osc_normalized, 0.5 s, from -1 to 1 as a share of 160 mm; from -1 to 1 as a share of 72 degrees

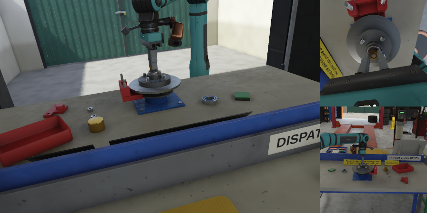R 389 -439 150, 0 0 -100, -99 13 0, 23. Camera 1168 -785 371, -82 38 -42, 45 89 -8

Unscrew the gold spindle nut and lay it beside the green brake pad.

[-0.003, -0.001, 0.001, 0.000, 0.000, 0.023, 1.00]
